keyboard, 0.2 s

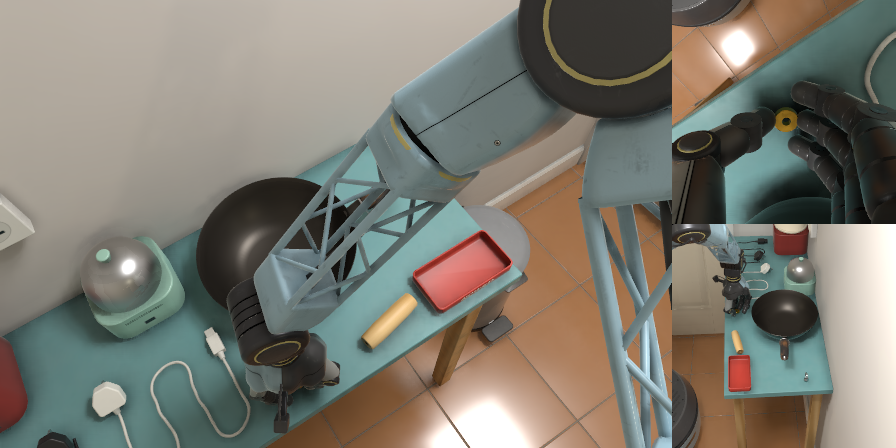R -125 870 217, -1 100 0, -100 -1 5, 20, tips 0 -20 175, 30 15 177, 0 23 178, -30 16 177. Base. Camera 894, -6 86 50, 100 7 0

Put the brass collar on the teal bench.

> x15 thumb 0 -5 1 middle 0 7 2
